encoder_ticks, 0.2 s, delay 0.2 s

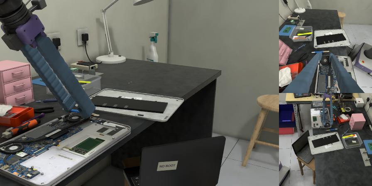R joints 29 81 33 -29 86 -47, 692 -592 54, -49 -29 -82, -45 89 -5, 46. Torso joints 212. Camera 947 234 363, -47 -83 -30, -87 49 0
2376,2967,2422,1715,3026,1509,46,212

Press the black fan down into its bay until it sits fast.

2381,2978,2406,1717,3031,1452,14,212
